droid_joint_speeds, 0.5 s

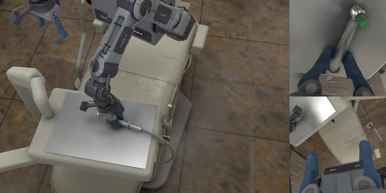R joints 158 -5 30 57 -31 -103 60, 366 -38 1201, 0 0 -100, 0 -100 0, 72. L joints 146 -16 3 99 7 -51 106, 412 197 921, -4 27 -96, -99 -17 0, 16. Torso joints 394. Base. Camera 780 551 1880, -44 -29 -85, -52 85 -2

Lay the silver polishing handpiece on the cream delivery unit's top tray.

[0.00, 0.00, 0.00, 0.00, 0.00, 0.00, 0.00, 0.00, 0.00, 0.00, 0.00, 0.00, 0.00, 0.00, 0.00, 0.43, 0.000, 0.000, 0.000, 0.000]
